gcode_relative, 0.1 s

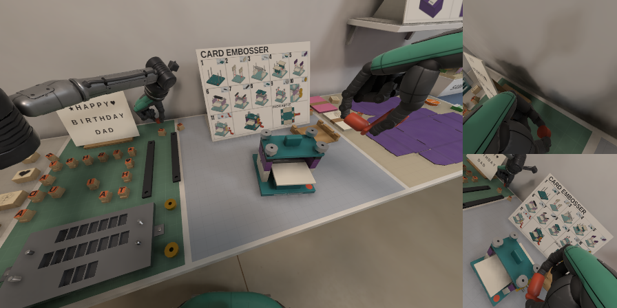R 430 -229 234, -1 1 -100, 88 48 0, 24, tips 15 20 125, 15 73 125, 6 45 63, -10 43 56, -22 42 51. L 716 288 45, 13 -1 -99, -21 -98 -1, 4, tips 15 -33 124, 16 -61 125, 7 -44 69, -10 -40 61, -21 -39 55. Base. Head 0 32. Camera 199 0 388, 69 0 -72, 0 -100 0

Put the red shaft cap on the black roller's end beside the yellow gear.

T1 G91 G1 X-0.1 Y0.1 Z0.4 A0.0 B0.0 C0.0 S8.9
T2 G91 G1 X-12.9 Y-1.4 Z17.3 A0.0 B0.0 C0.0 S0.0
